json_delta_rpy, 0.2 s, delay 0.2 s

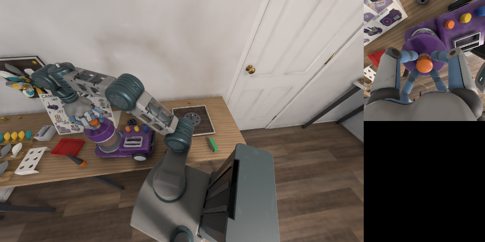R 542 -103 278, -1 1 -100, -73 69 1, 50, tips 0 -35 157, 35 0 158, 0 35 158, -34 0 157. Base. Head -69 52. Camera -33 93 785, 22 -57 -79, -93 -36 0

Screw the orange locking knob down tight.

{"arm": {"rotation": {"roll": -0.3, "pitch": -0.6, "yaw": -0.4}, "grip": 0.25}}
